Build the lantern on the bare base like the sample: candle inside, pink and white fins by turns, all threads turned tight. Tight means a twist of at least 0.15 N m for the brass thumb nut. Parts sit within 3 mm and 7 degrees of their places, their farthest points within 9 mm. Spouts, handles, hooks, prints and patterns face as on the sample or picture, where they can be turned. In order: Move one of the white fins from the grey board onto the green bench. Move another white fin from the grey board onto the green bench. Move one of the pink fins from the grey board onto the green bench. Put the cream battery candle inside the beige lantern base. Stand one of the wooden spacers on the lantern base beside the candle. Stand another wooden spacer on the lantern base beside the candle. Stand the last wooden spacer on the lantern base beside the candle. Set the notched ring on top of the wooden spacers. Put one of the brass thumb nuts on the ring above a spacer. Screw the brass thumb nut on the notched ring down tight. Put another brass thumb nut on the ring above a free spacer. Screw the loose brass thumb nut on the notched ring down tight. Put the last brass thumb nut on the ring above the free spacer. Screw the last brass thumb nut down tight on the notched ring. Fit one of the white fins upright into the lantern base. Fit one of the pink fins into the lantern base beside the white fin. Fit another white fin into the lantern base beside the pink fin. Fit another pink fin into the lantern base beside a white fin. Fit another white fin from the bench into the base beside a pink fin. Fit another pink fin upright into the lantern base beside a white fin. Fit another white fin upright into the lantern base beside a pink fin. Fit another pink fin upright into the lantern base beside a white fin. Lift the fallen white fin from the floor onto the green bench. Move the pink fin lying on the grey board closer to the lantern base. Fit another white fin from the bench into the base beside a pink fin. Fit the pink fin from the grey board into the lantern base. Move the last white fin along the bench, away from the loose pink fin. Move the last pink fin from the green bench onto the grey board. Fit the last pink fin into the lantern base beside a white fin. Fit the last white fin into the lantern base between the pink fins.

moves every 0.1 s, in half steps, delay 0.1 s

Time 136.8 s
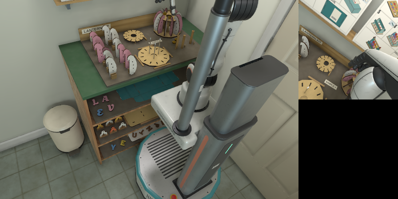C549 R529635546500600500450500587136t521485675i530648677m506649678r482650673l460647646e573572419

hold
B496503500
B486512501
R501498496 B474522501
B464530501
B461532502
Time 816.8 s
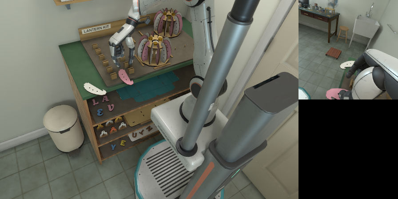C549 R477680471517594469411501455024t521535677i522598678m509562605r486557594l470555585e547570438

R469498493 B494484500
R469498493 B494484500
R471498492 B494483500
R471498492 B495484500
R471498492 B495484500
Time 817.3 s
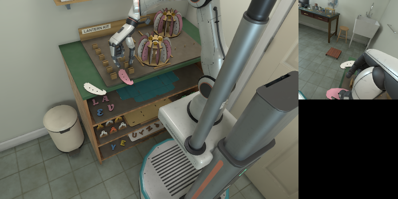C549 R477680471517594469411501455024t521535677i522598678m509562605r486557594l470555585e552571441

R471498492 B495485500
R471498492 B495485500
R473498492 B495485500
R475498493 B495486500
R476498495 B495486500
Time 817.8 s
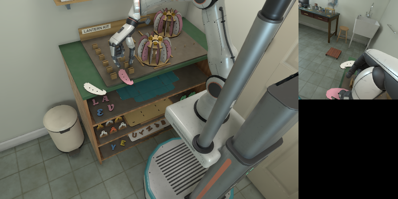C549 R477680471517594469411501455024t521535677i522598678m509562605r486557594l470555585e557573444

R475498493 B496487499
R477498493 B496487499
R479498494 B496488500
R481498495 B496489501
R481496495 B496490500
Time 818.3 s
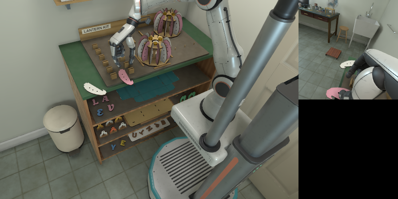C549 R478680471517594469411501455024t521535677i522598678m509562605r486557594l470555585e560575446

R483498495 B497490500
R485498496 B497490500
R487498496 B497491500
R489498495 B497493500
R489498495 B498494500
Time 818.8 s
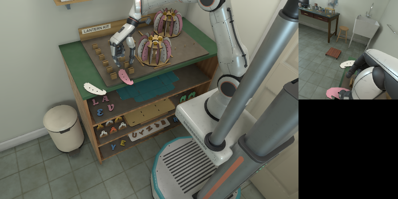C549 R478680471517594469411501455024t521535677i522598678m509562605r486557594l470555585e563576447

R488498497 B498494500
R492498498 B498494500
R495498496 B499495500
R497498497 B499497500
R498498499 B499498500
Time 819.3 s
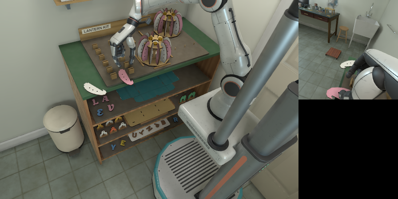C549 R478680471517594469411501455024t521535677i522598678m509562605r486557594l470555585e564577448

hold
R502496499
hold
R502498499
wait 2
R505502489510492494500t500498500i499502500
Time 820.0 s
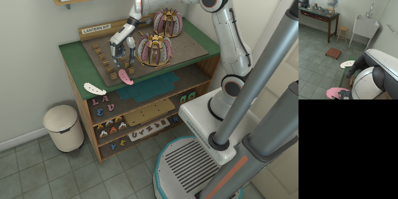C549 R478680471516594469411501455024t521535677i522598678m509562605r486557594l470555585e565577448

R508508477522482489500t500492500i499508500
R510514463534472483500t500491500i500509500
R515520454546462476500
R514522450551460473500
R517522449551458475500
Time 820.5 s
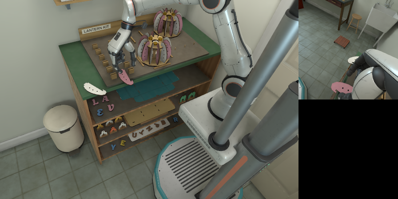C549 R481685465534594502425529440037t521526677i522607678m509562605r486557594l470555585e562574436

R519526447553458475500
R521528448554458478500
R521530448554458480500
R522530452553458482500
R523534455552456484500
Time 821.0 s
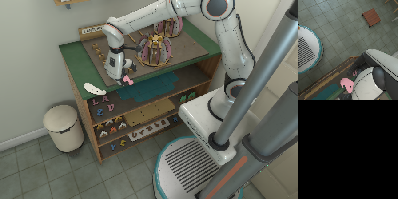C549 R486691455540570559459571443038t521526677i522607678m509562605r486557594l470555585e558572420

R523536457551454487500
R525536463550450491500
R528538468548448491500
R528542475545446494500
R526542480541444495500
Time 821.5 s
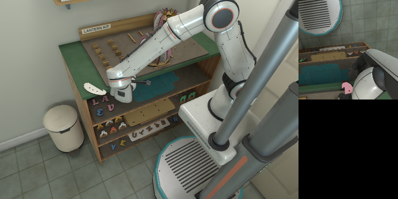C549 R490699447510529595487595472038t521526677i522607678m509562605r486557594l470555585e555574404

R528542483537440496500
R527542485532440497500
R524536488523450498500
R519526493515464498500
R511512499507480498500
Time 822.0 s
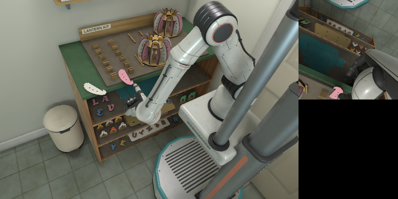C549 R493708443462501592496600498038t521526677i522607678m509562605r486557594l470555585e551578395

R506504502
hold
hold
hold
hold
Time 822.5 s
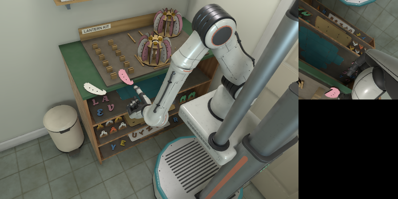C549 R494709442457499590497600499038t521526677i522607678m509562605r486557594l470555585e551578394

hold
R503500503
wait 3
Rt500499500i500502501m500500501
Rt500490501i502512502m499501516
Rt500476502i506527502m498513545
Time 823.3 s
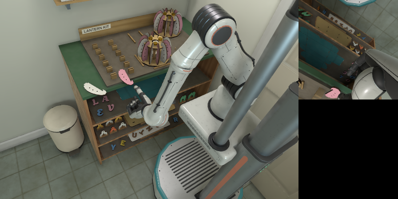C549 R494709443457499590497600499041t521524677i522611679m509562609r486557594l470555585e551578395

Rt500465500i508530500m499553566
Rt501472498i508525498m501583554
Rt501481496i507515497m502562528
Rt500492498i504508498m502535503
Rm501514499
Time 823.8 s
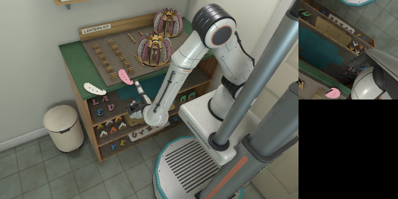C549 R494709443457499590497600499135t522486675i533646678m509639679r486557594l470555585e551578395

hold
hold
R501498502t500505501i500494501m500490500
Rt500510501i500488501m500488500
R499498504t500515501i500488500m500488500
